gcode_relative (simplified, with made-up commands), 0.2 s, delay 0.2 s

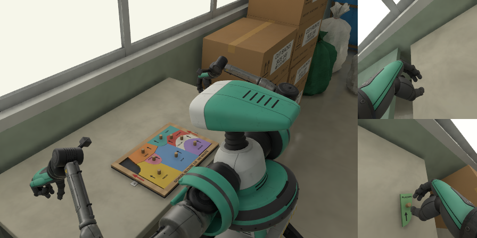R 545 -526 70, 0 0 -100, 91 -42 0, 22, tips 15 28 124, 23 65 126, 6 66 125, -10 40 66, -21 39 59. L 501 410 130, -1 0 -100, -97 -25 1, 22, tips 15 -29 125, 24 -66 126, 6 -66 125, -10 -40 66, -22 -39 60. Base. Camera -221 767 891, 48 -68 -55, -81 -59 1

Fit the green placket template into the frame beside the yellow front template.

T1 G91 G1 X-0.2 Y-0.1 Z-14.7 A0.0 B0.0 C0.0 S13.2
T1 M100 (thumb) 0.1 3.7 0.3
T1 M100 (index) 0.0 -4.3 -0.5
T1 M100 (middle) 0.0 -3.5 0.0
T2 G91 G1 X0.0 Y0.0 Z0.0 A0.0 B0.0 C0.0 S22.3
